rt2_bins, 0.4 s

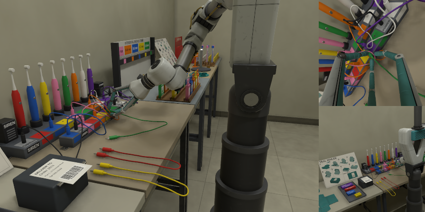R 529 -256 43, 77 -1 -64, -64 1 -77, 20, tips 0 -19 200, 13 8 199, -13 8 199. Base. Camera 45 644 391, 28 -91 -31, -96 -29 -1

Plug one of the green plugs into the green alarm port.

0 129 128 129 128 128 128 255 128 133 127 123 126 126 133 125 127 128 128 128
